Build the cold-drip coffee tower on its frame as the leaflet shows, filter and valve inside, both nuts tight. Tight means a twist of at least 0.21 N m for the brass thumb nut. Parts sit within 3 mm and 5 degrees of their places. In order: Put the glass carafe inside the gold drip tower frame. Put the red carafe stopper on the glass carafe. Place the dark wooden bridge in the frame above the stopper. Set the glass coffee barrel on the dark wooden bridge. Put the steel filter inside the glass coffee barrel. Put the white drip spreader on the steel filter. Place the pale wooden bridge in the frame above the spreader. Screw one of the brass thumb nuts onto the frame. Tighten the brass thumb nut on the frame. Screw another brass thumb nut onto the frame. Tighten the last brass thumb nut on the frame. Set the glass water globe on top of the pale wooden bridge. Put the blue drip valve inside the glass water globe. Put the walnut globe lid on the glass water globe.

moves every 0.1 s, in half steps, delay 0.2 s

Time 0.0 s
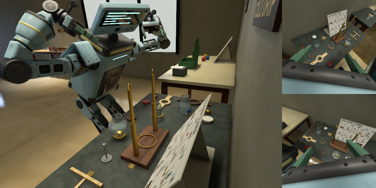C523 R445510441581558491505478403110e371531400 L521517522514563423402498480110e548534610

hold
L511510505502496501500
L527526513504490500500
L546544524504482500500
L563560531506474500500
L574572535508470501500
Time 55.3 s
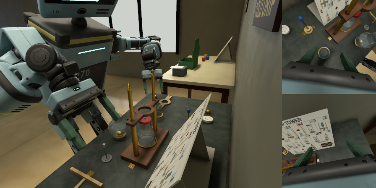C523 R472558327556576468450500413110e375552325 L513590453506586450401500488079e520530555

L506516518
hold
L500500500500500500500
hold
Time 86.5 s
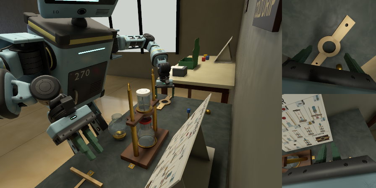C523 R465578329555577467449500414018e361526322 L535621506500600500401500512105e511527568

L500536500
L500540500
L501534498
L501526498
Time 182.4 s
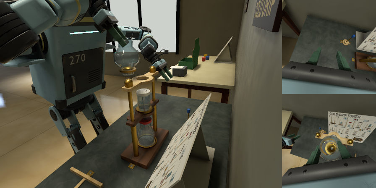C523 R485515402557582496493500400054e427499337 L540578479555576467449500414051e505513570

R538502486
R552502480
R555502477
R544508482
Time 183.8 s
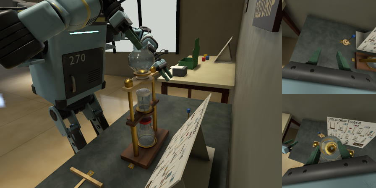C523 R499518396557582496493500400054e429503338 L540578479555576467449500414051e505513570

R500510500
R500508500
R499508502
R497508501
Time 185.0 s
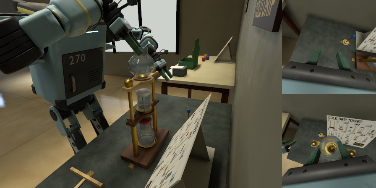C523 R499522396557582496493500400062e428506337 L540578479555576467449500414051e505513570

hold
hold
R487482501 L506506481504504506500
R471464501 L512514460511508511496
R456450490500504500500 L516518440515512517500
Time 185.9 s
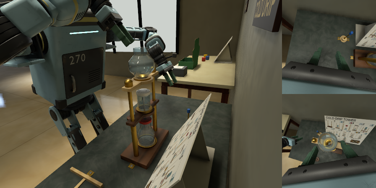C523 R488512393558581493488500401074e424500335 L544583465541587473440503420047e515514557

R477556408499536497500 L525522419521516522500
R484568413499536497500 L524522421521518522500
R486572418499534497500 L522524420520516524500
R479574426498526499500 L521522424520516524500
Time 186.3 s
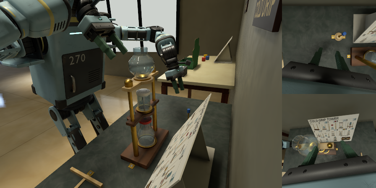C523 R481522373556580478463500407074e409505327 L549588447522596483430504429043e525513532

R471576434498518499500 L521518429519516521497
R464580442499512497500 L517514442515512515500
R458584446499508497500 L512512460511508511500
R454584450e404516497 L506506481
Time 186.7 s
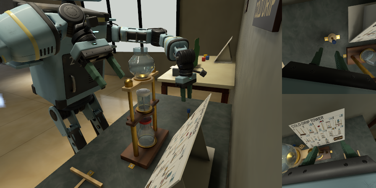C523 R477538357552579467447500415074e395513324 L553593431504600497421501438040e526516505

R451584456498500499500e404506501 L502502494
R449582457498496499500
R448582459498494499500
R450580460499496497500
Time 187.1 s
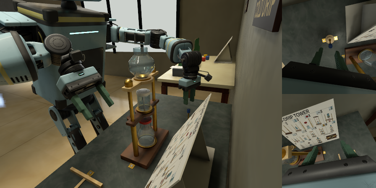C523 R466557346553578466445500416074e374518323 L555594427500600500420500440040e524518495

R451576462499496497500
R462558471
R474542480500498500500
R487522490
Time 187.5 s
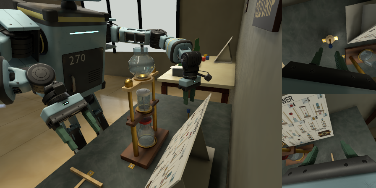C523 R456574338555577467448500415074e356517326 L555594427500600500420500440040e524518495

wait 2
R500500500
L500502500
L497512497
L494526493
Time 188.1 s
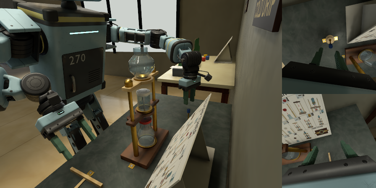C523 R453578336555577467449500414074e353516327 L555594427500600500420500440040e524518495

L497536492
L500542494
L502538496
L501528498500500500500
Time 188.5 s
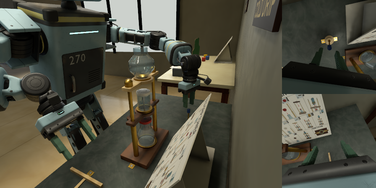C523 R453578336555577467449500414074e353516327 L554599426500600500420500440040e523521493

L500516500
hold
hold
L501500498500500500460
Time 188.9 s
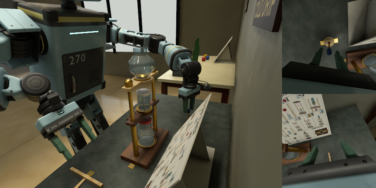C523 R453578336555577467449500414074e353516327 L554605425500600500420500440040e522525491

hold
hold
hold
hold
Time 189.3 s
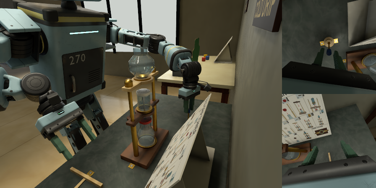C523 R453578336555577467449500414074e353516327 L554605425500600500420500440024e521525490

hold
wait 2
L500478500
L499456502
L497432501
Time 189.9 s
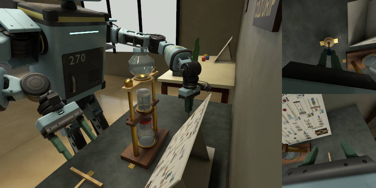C523 R453578336555577467449500414074e353516327 L554605425500600500420500440014e521525490

L491422501
L481410499
L472406499
L465402496
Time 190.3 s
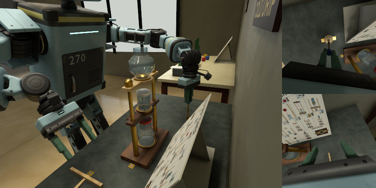C523 R453578336555577467449500414074e353516327 L553589425500600500420500440014e524518494

L462402497
L461404499
L464402498
L463404495e497446501
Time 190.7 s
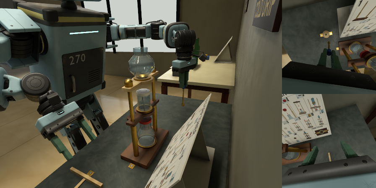C523 R453578336555577467449500414074e353516327 L545568424500600500420500440014e526507498

L462402493e494444498
L460402492502504501500
L461404490502506501500
L461404484500506500500
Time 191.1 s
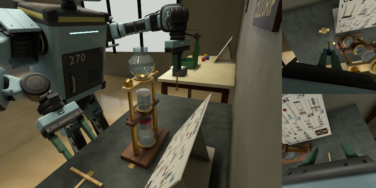C523 R453578336555577467449500414074e353516327 L537547423500600500420500440014e525495500

L463406480500508500500
L462406476500512500500
L462408471500514500500
L460410466500516500500e470446457
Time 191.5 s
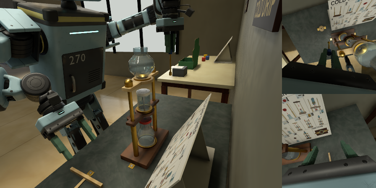C523 R453578336555577467449500414074e353516327 L529526420500600500417500445014e523485496

L460412462502518501500e459434453
L459414457502520501500e451434447
L459416453500522500500e444438448
L455420451498520499500e442446441
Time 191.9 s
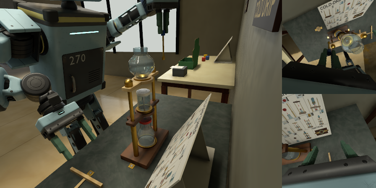C523 R453578336555577467449500414074e353516327 L520506412500600501410500456014e516473487

Re500500500 L449428451498514499500e434450445
L439454455500502500500e440462451
L429474462500492500500
L442496474500486500500
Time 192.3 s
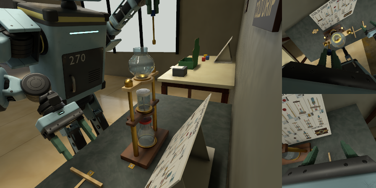C523 R453578336555577467449500414074e353516327 L510490401500600500405500467014e503461475

L459504485500486500500
L479506493500490500500
hold
hold
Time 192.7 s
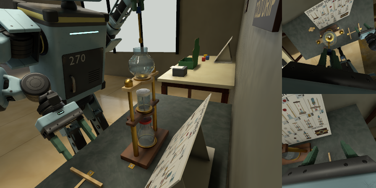C523 R453578336555577467449500414074e353516327 L498489396500600500409500459014e496458469

hold
L500520500
L500540500
L502556501
L502564501
